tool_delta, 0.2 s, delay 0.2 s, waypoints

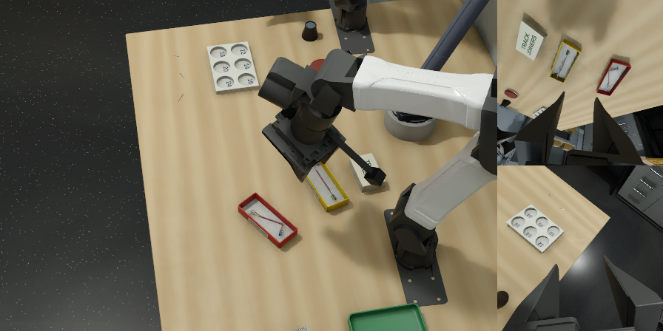R -41 1103 1383, -55 74 -39, -80 -31 52, 75. L 101 1101 866, -18 94 29, -73 7 -68, 50. Camera 1223, -1 78 62, 100 1 0

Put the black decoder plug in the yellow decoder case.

R500500500 L500503497498500498500
